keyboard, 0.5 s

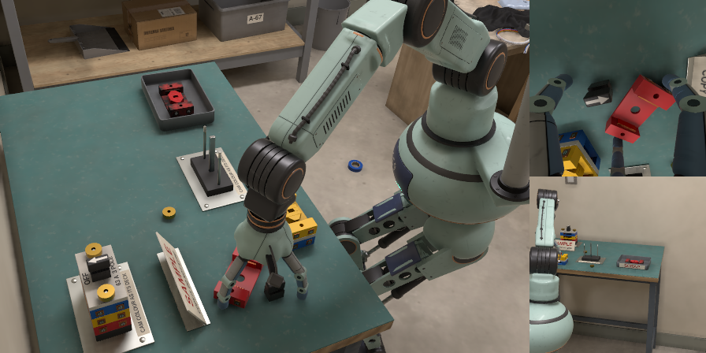R 56 776 585, 1 100 0, -94 0 33, 138, tips 0 -77 146, 67 38 147, -67 39 147. Camera 796, 6 68 74, 100 -9 0

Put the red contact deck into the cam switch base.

> f1 x23 thumb 0 6 0 index -14 -7 2 middle 12 -8 2
